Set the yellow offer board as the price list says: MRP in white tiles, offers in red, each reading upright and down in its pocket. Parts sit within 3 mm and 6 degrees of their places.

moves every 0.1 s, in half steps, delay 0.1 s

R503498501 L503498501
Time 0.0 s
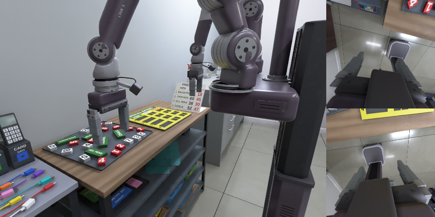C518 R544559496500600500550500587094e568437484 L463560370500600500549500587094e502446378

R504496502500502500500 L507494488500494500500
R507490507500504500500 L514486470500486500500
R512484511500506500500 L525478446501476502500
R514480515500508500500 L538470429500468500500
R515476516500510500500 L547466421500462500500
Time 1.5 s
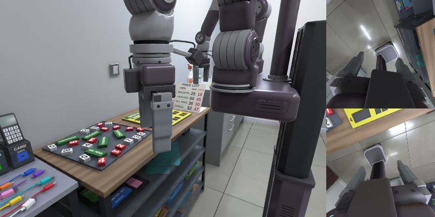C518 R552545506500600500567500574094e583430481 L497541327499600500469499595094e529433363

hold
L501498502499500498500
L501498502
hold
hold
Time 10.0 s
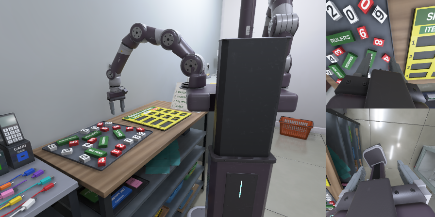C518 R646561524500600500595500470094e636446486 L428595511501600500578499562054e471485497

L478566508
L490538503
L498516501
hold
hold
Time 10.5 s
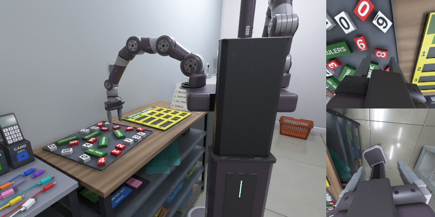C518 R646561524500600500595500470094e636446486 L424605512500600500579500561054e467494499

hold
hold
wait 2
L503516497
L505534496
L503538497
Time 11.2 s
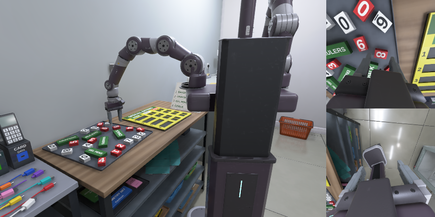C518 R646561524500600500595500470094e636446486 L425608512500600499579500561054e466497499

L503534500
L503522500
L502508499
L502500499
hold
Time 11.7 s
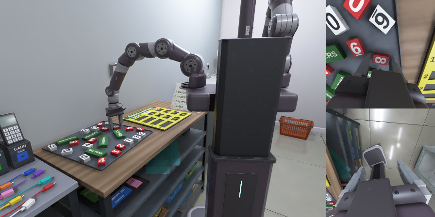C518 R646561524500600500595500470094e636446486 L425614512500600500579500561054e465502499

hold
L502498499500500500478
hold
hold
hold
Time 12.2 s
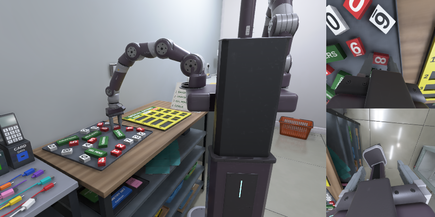C518 R646561524500600500595500470094e635446486 L425614512500600500579500561042e465502499

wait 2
L503472500501498502500
L505446503503494500500
L519432523502478499500
L539432548499462498500
L555442571499452498500
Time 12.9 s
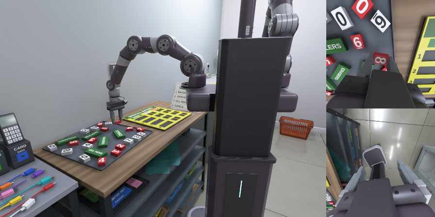C518 R646561524500600500595500470094e636446486 L429602517499600500568500573042e470490502

L567458585502448499500
L572472591502448499500
L574480592502448499500
L575484594502448499500
L575488594502446499500
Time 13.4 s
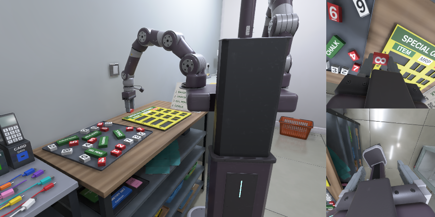C518 R646561524500600500595500470094e635446486 L447594542499600500525500597042e483483516

L575492594502446499500
L575496597502448499500
L575498594502448499500
L575500594502448499500
L575504594502448499500
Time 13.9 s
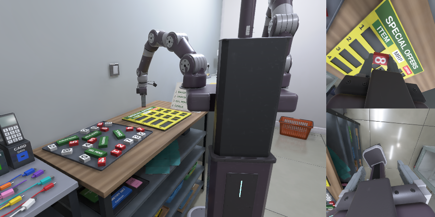C518 R646561524500600500595500470094e635446486 L467593568499600499476500597042e495485531

L575508594502446499500
L575512594502446499500
L575516594503448500500
L572526591501448502500
L567538585500450500500
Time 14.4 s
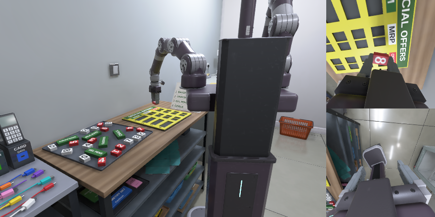C518 R646561524500600500595500470094e635446486 L486598594499600499432500573042e508497544

L550546562502460499500
L532548538503474500500
L516532518503486500500
L507514505
L502504499
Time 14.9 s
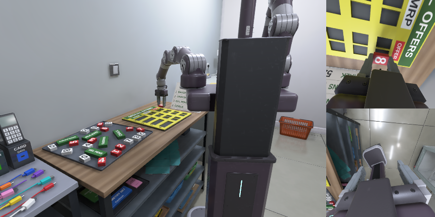C518 R646561524500600500595500470094e635446485 L494607604500600499418500557042e512511550

hold
hold
L502498499
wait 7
L500496497
hold
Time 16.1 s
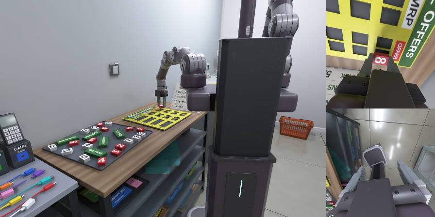C518 R646561524500600500595500470094e635446486 L494608604500600499418500557042e512511550

hold
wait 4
L500500497
L496502498
L494506500
L497508500
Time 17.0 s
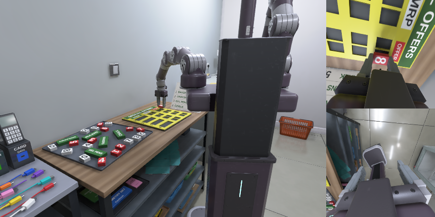C518 R646561524500600500595500470094e635446486 L493609604500600499418500557042e512513550

L500508497
L502508499
L502508499
L502510499
L500510497
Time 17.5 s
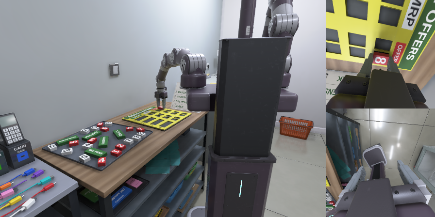C518 R646561524500600500595500470094e635446485 L493612604500600499418500557042e512516550

L500508497
L500508497
L502508499
L502498499
hold
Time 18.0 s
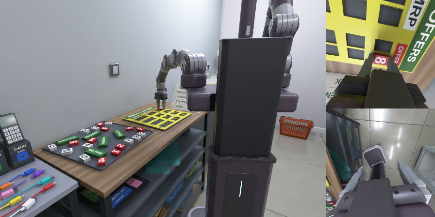C518 R646561524500600500595500470094e635446486 L493613604500600500418500557042e512517550

hold
hold
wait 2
L500498497500500500511
hold
hold
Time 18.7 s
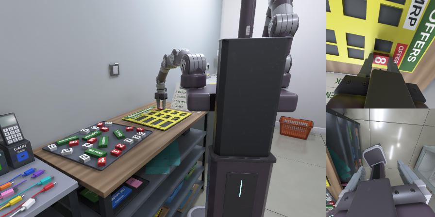C518 R646561524500600500595500470094e635446486 L493613604500600499418500557053e512517550

hold
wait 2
L500472494
L495448485503500500500
L481438459
L467442428
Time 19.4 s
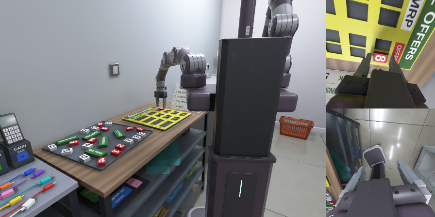C518 R646561525500600500595500470094e635446486 L492607602500600501418499557053e510505548

L459448409
L454456397
L450464393497502500500
L450468393
L449472391
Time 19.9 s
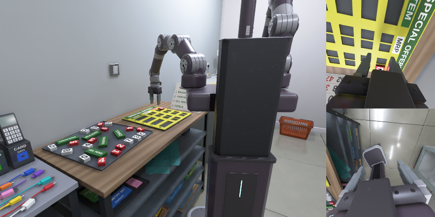C518 R646561524500600500595500470094e635446486 L480595576500600501418499558053e502484534

L450474390
L449478388
L449480388498502501500
L449482388
L449482388
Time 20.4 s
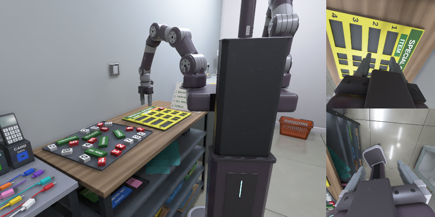C518 R646561524500600500595500470094e635446486 L466589547500600501419499558053e493474517

L449486388
L448488390497502500500
L448488390
L449490388
L451492387
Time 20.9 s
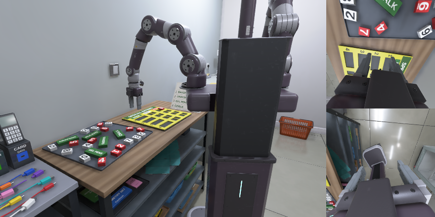C518 R646561524500600500595500470094e635446486 L452586517500600501419500559053e485470498

L449494388498502501500
L448496390
L448498390
L449500388
L448500387
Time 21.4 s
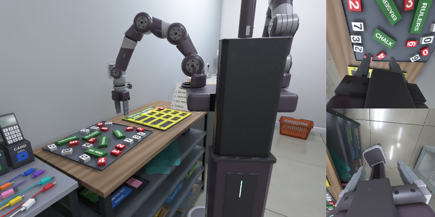C518 R646561524500600500595500470094e635446486 L438585487500600501420499560053e477472480

L448504390
L448508390498502501500
L449510388
L450514390
L449518391
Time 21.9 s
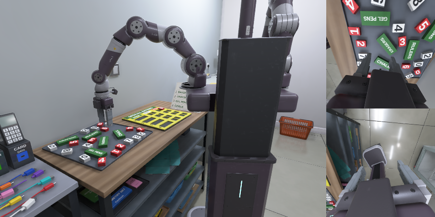C518 R646561524500600500595500470094e635446486 L424588457501600501420500560053e470481463

L450524393
L452536394498502501500
L455546401
L467552428
L481550456
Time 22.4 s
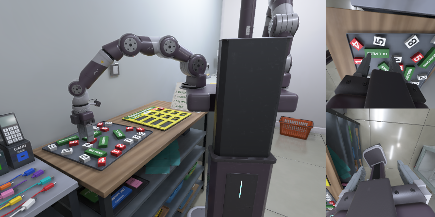C518 R646561524500600500595500470094e636446486 L412597429501600502421500561053e464503448

L492534478
L498516494
hold
hold
hold
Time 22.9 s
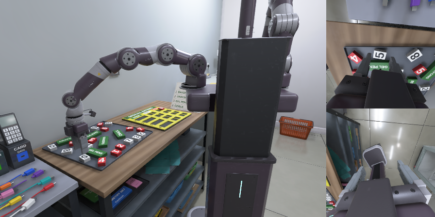C518 R646561524500600500595500470094e636446486 L410604425500600501421500561053e463509447

hold
hold
hold
L503498503
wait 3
L509508508
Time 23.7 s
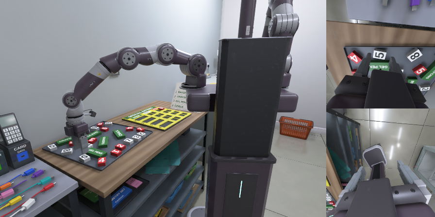C518 R646561524500600500595500470094e636446486 L410604426500600501421500561053e463509447

L513520512498502501500
L509522508
L505520503
L503526500
L501530502
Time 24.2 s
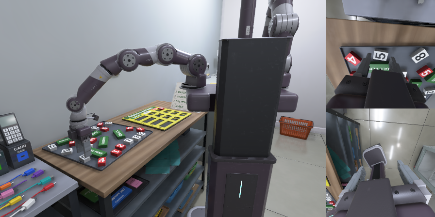C518 R646561524500600500595500470094e635446486 L411611427500600500421500562053e463512447

L501522502
L501508502
hold
L503498500
hold
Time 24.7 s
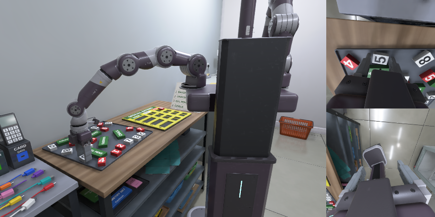C518 R646561524500600500595500470094e636446486 L411614427500600500421500562053e463515447

hold
L501498502500500500478
hold
hold
hold
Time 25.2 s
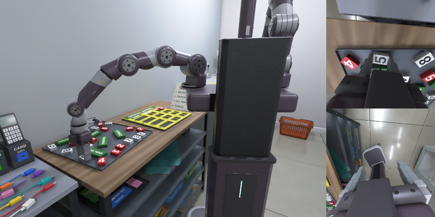C518 R646561524500600500595500470094e635446486 L411614427500600500421500562042e463515447

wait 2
L501472502500502500500
L505446506500506500500
L516430531500524500500
L529430559500546500500
L540442584499556498500
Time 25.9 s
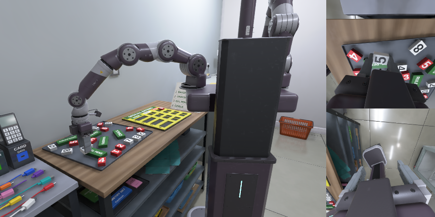C518 R646561524500600501595500470094e636446486 L414601433499600500434499575042e465499451

L546458603500560497500
L550470610500560497500
L551478612502560499500
L551482612502562499500
L551486612502562499500
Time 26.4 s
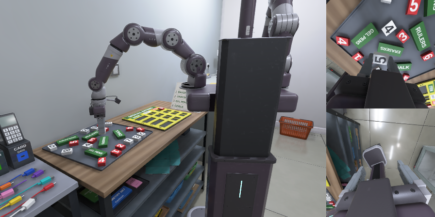C518 R646561524500600500595500470094e635446486 L426593462499600499485500599042e470482468

L552488613502562499500
L552488613502562499500
L552490613500560497500
L551492612502560499500
L552494610502562499500
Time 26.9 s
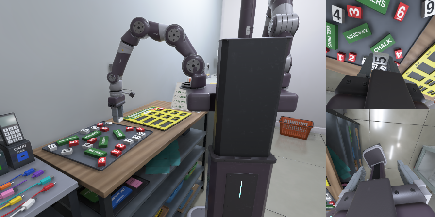C518 R646561524500600500595500470094e635446486 L439591493500600499541501591042e477475487

L551494612502562499500
L552496613502562499500
L552496613502562499500
L554496612502562499500
L551498612502560499500
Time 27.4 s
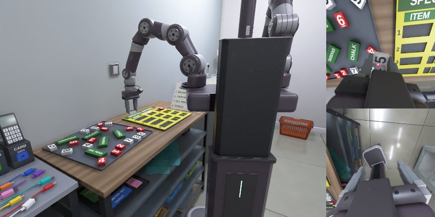C518 R646561524500600500595500470094e635446486 L453590523500600499584501554042e485474505

L551500612502560499500
L551502612502562499500
L551506612503562497500
L551508612503562497500
L551512612503562500500
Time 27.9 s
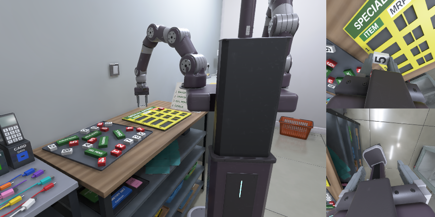C518 R646561524500600500595500470094e635446486 L465591554500600499600500499042e494479523

L551520609503560500500
L550532605503560500500
L545544596503560500500
L533552569502548499500
L519554541503530500500
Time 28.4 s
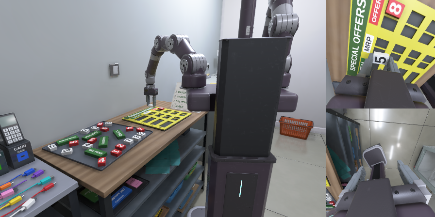C518 R646561525500600500595500470094e635446486 L477601580500600498586499449042e501494538

L510536518503516500500
L504516505
L502504499
hold
hold
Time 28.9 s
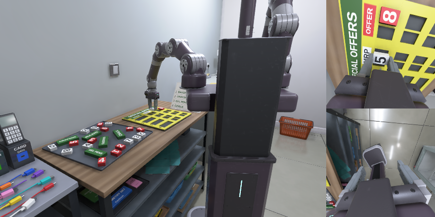C518 R646561524500600500595500470094e635446486 L478607582500600500582500443042e501499540

hold
hold
hold
L500498494
hold
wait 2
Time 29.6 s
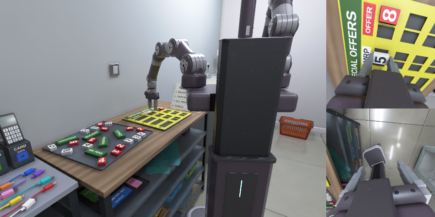C518 R646561524500600500595500470094e635446486 L478607582500600500582500443042e501499540

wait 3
L503498497
L504502499
L503506500
L503510500
L502510499
L500508497
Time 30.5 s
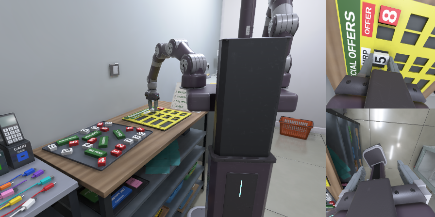C518 R646561524500600500595500470094e635446486 L478609582500600499582499443042e501501541

L500508497
L502510499
L502510499
L502508499
L502508499
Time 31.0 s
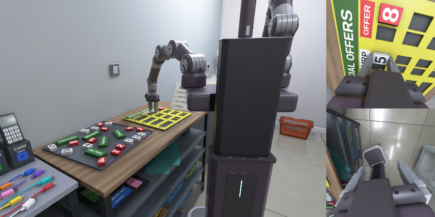C518 R646561524500600500595500470094e635446486 L478613582500600500582500443042e501504541

L503508497
L502508496
L502498499
hold
hold
